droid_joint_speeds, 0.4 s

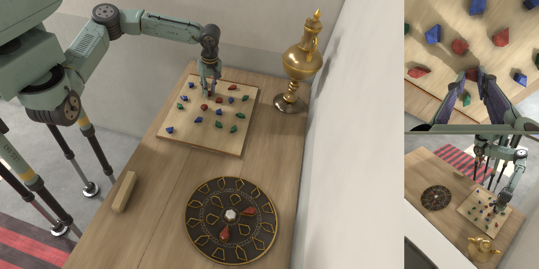R joints -105 103 98 90 -103 -82 -122, 505 482 34, 0 0 -100, -66 -75 0, 24. Torso joints 602. Base. Camera 862 -341 794, -28 59 -76, 90 43 0

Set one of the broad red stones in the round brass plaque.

[0.00, 0.02, -0.03, -0.01, -0.02, -0.03, 0.01, 1.00, 0.000, 0.000, 0.000, 0.000]
